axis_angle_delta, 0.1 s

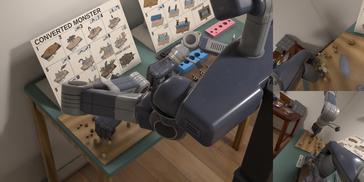R 420 -63 76, 0 33 -94, 17 93 33, 0, tips 21 44 80, 17 48 125, 6 43 74, -10 40 66, -22 39 59. L 411 190 35, 1 5 -100, -12 -99 -5, 10, tips 15 -29 125, 15 -65 125, 7 -44 74, -9 -40 66, -21 -39 60. Base. Camera -402 787 1345, 50 -46 -73, -66 -75 1

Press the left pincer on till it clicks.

right position: 0.0 0.0 -0.8; rotation: -0.95 0.27 -0.15 0.1; thumb: 0.0 0.0 0.0; index: 0.0 0.0 0.0; middle: 0.0 0.0 0.0; ring: 0.0 0.0 0.0; little: 0.1 0.0 0.0
left position: 0.0 0.0 0.0; thumb: 0.0 0.0 0.0; index: 0.0 0.1 0.0; middle: 0.0 0.0 0.0; ring: 0.0 0.0 -0.1; little: 0.0 0.0 0.0
base: 0.0 0.0 0.0
